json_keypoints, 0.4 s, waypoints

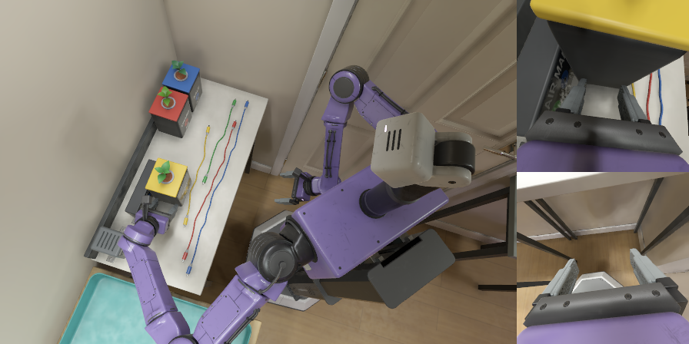R 263 28 819, 47 48 -74, 72 -70 0, 94. L 396 426 892, 45 -49 -75, -73 -68 0, 58. Base. Camera 70 362 1967, 24 -24 -94, -52 -85 8
{"right": {"points": [206.6, -30.1, 907.6, 221.7, 67.5, 818.8, 303.6, -11.8, 818.8]}, "left": {"points": [342.1, 484.2, 981.3, 367.7, 399.1, 891.9, 424.7, 452.0, 891.6]}, "base": [0.0, 0.0, 0.000]}

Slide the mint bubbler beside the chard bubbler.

{"right": {"points": [207.7, -31.4, 907.3, 222.6, 66.4, 818.6, 304.6, -12.9, 818.3]}, "left": {"points": [369.9, 452.7, 982.3, 395.7, 367.3, 893.2, 452.8, 420.0, 893.0]}, "base": [0.0, 0.0, 0.001]}
